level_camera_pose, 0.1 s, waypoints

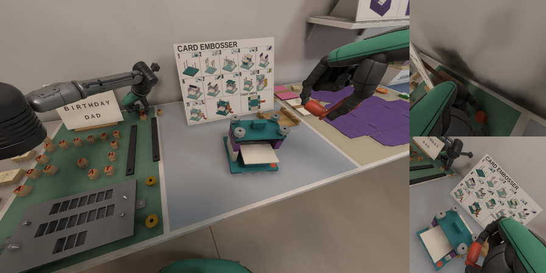R 228 154 232, -1 100 0, -48 0 88, 24, tips 15 20 125, 15 73 125, 6 45 63, -10 43 56, -22 42 51. L -290 374 520, 2 99 14, 98 1 -21, 18, tips 15 -24 124, 15 -70 125, 7 -43 75, -10 -40 66, -21 -39 59. Base. Head 0 32. Camera 388, 0 72 69, 100 0 0
R557539308499600500452500588024t500500500i500500500m500500500r500500500l500500500 L428593380502599514598501479018t500500500i500500500m500500500r500500500l500500500 B500500500 E500500

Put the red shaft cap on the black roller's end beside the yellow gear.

R557539308499600499452500588008t501508499i500492499r500499500l501499500 L427594380502599513598501479018t500498500i500502500m499500500 E501500
